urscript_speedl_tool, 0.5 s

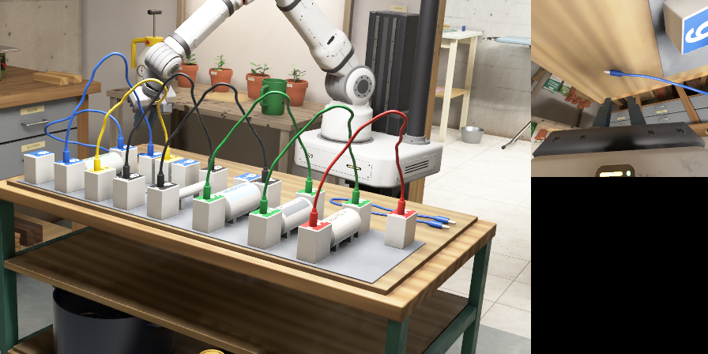R -295 450 1999, -27 83 49, -83 5 -55, 28. Base. Camera 1424, 2 28 96, 100 -6 0

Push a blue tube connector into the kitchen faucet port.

speedl(in_tool([-0.008, -0.005, 0.018, 0.17, 0.24, 0.65]), a=5)
rq_move(190)
set_base([0.000, 0.000, 0.000])
